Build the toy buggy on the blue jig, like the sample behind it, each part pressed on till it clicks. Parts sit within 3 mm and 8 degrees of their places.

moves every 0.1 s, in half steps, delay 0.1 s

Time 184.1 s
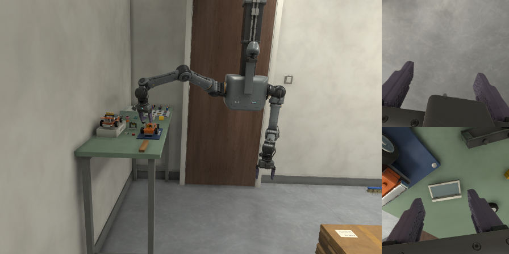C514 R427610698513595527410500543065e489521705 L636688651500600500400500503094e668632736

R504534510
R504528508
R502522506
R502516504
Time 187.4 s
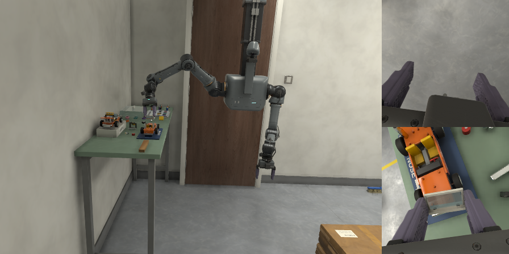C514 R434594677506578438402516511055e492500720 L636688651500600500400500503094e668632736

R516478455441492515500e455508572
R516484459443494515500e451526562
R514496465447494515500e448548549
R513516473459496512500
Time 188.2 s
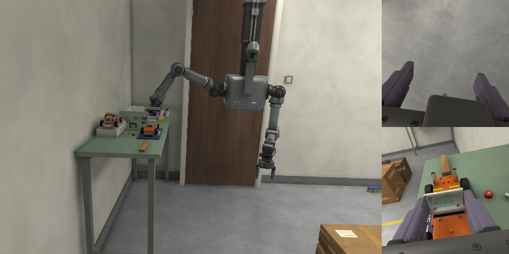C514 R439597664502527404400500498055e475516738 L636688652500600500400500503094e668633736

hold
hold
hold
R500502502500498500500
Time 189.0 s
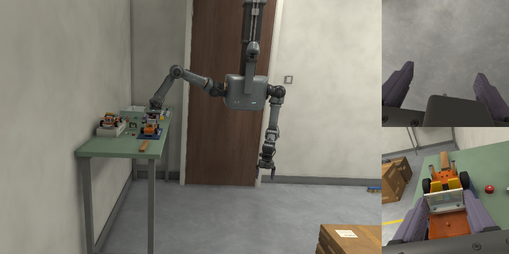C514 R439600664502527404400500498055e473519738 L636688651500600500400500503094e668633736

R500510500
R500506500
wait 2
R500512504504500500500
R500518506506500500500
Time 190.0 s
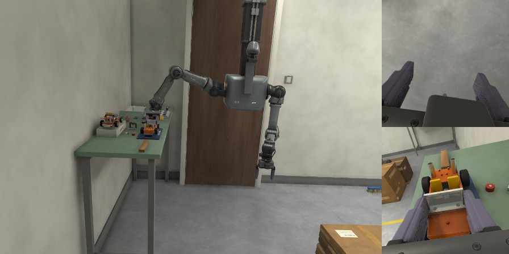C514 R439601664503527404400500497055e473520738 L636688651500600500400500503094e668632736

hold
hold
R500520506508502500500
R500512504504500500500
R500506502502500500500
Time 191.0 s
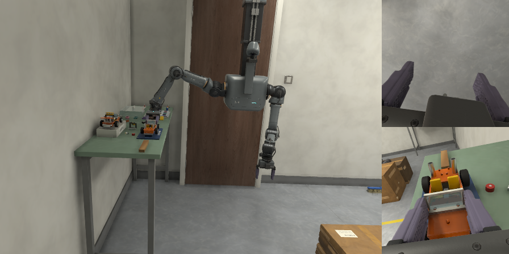C514 R439601664503527404400500497056e473520738 L636688651500600500400500503094e668633736

hold
R500498504
R499486522
R494472536504502500500
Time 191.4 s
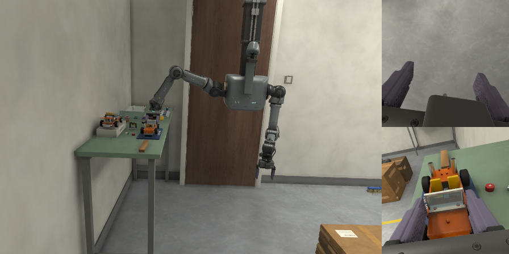C514 R439601665503527404400500497060e473519738 L636688651500600500400500503094e668633736

R477454525518508495500
R460444500533516488468
R445460473545526486500
R436486455551534486500e569440435
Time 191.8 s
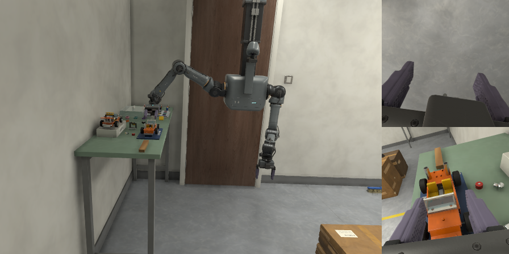C514 R433591669497544410400506506060e484503730 L636689652500600500400500503094e668633736

R432500449552538490500
R432504453552542492500
R434510455548544496500
R438520455544544500500
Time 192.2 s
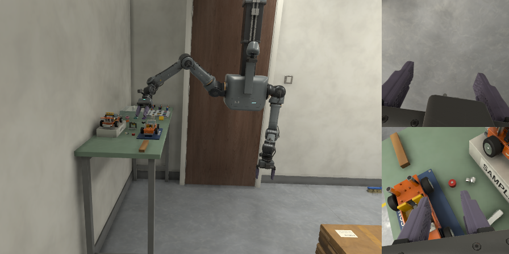C514 R418591659479575437407506537031e496500714 L636688652500600500400500503094e668632736

R448540462534538502500
R461554472522528503500
R473556483512514501500
R483548489504504502500
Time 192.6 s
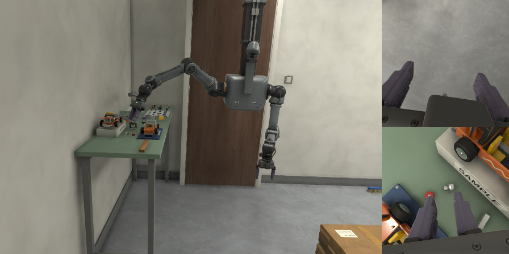C514 R407599651467586462419495559028e496511703 L636688651500600500400500503094e668632736

R492528494
hold
hold
hold
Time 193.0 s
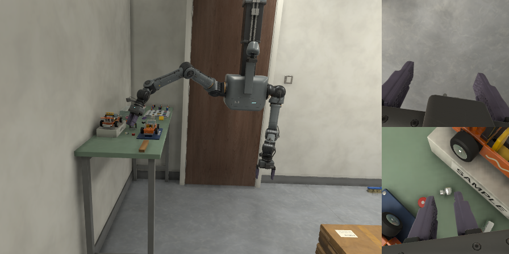C514 R406604650466586463420494559028e495514703 L636688651500600500400500503094e668632736

R494514494
R489528488
R487534487502500500500
R487534485
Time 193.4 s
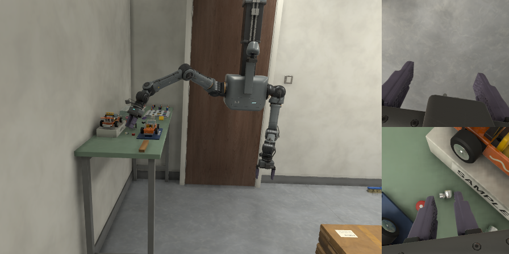C514 R404609648466587463420493559028e493520702 L636688652500600500400500503094e668632736

R487532489
R490526490
R492520490e494532492
R494514492e498526492
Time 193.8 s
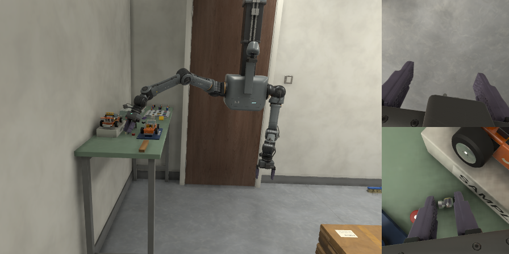C514 R401615646466587464420493559028e490527701 L636688652500600500400500503094e668632736

R498508496e498514496
hold
hold
R500500500500500500472
hold
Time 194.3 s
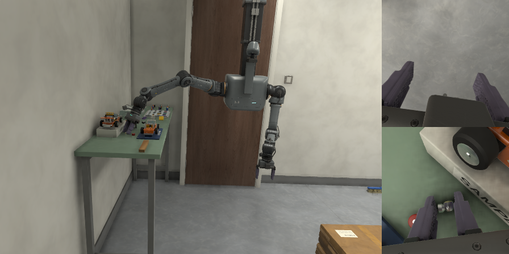C514 R401616645466587464420493559028e490529701 L636688652500600500400500503094e668632736

hold
hold
hold
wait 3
R500480500
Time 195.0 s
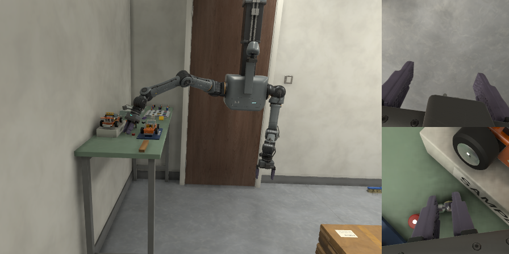C514 R401616645466587464420493559022e490529701 L636688651500600500400500503094e668632736

R500456502
R502434508500508498500
R503426522502518494500
R506438548505536488500
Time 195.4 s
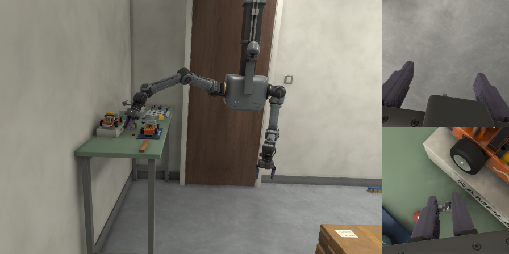C514 R402605646465587465422494563022e493520702 L636688651500600500400500503094e668632736

R511458570507554484500
R514478577507562486500
R516494577508564490500
R514502579508566494500
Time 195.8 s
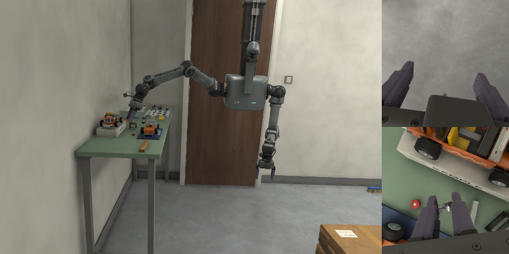C514 R404597661464592483453498588022e499509703 L636689652500600500400500503094e668632736

R514502579508566496500
R514502579508564500500
R514502577506564504500
R516504577506564508500
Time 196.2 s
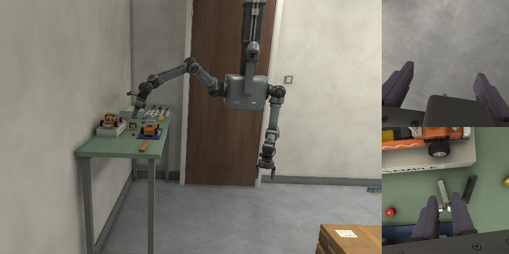C514 R407597679463593506501494600022e504505701 L636688652500600500400500503094e668632736

R516510577506564510500
R514520573507560512500e506504492
R511534566507552514500e500514490
R508548548505536512500
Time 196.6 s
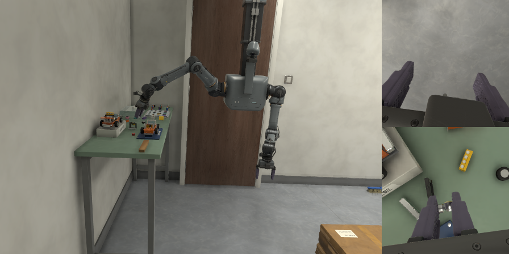C514 R411601695464589527547492588022e506505699 L636688651500600500400500503094e668632736

R505556530502522508500
R503552514502510504500
R500538502
R500520498
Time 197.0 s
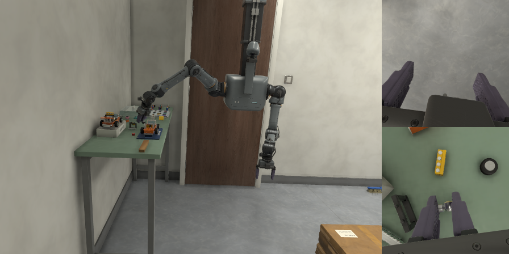C514 R412612701463586535560493580022e504512697 L636688652500600500400500503094e668632736

hold
hold
R500500500
hold
R498506500500502500500
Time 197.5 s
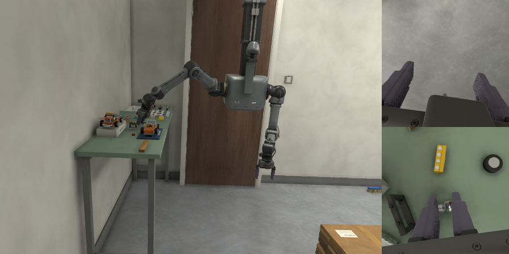C514 R412614701463586535560493580022e503512697 L636688652500600500400500503094e668632736

R498510500498502500500
R500510500
R500508500
R500508500
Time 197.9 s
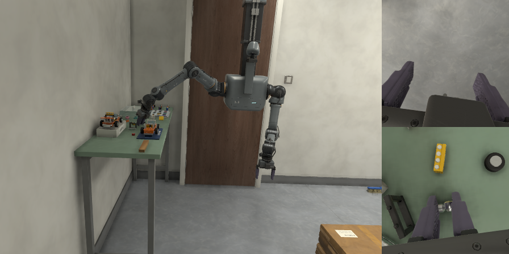C514 R412615701464587534560494580022e502513697 L636688652500600500400500503094e668632736

R500506500
hold
hold
R500500500500500500510
R500500500500500500509
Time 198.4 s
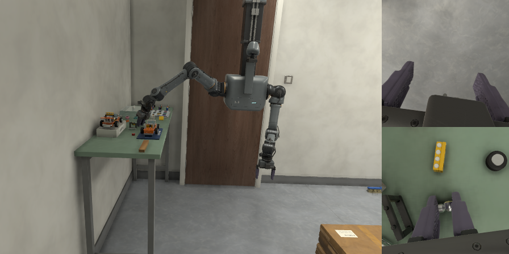C514 R412616701464587534560494580022e502514697 L636688652500600500400500503094e668632736

hold
hold
R502496498
R508478492
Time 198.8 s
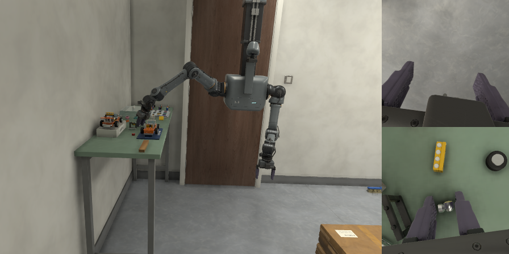C514 R412616701464587534560494580031e502513697 L636688652500600500400500503094e668632736

R515460487500498500500
R520452491494480498500
R518454499486462497500
R512470509482450497500
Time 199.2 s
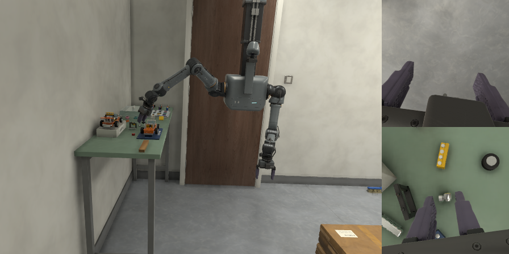C514 R416606699460589524548498588031e508503699 L636688651500600500400500503094e668632736

R509486516482444501494e502448546
R509496518482442505500
R509498518482442509500
R509500518483442515500
